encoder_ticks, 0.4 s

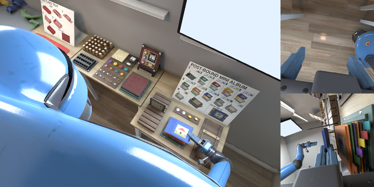R joints 26 2 52 78 -95 -39, 392 -125 90, 26 96 -12, 1 -12 -99, 5. L joints 70 27 76 0 -103 -70, 258 698 200, 0 0 -100, 0 -100 0, 94. Torso joints 831. Base. Camera 84 36 938, 40 25 -88, 54 -84 0
2342,2069,2639,2937,970,1600,5,2842,2352,2917,2048,875,1254,94,831,0,0,2048

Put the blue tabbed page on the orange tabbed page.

2339,2068,2640,2917,993,1589,0,2842,2352,2917,2048,875,1254,94,831,0,0,2048
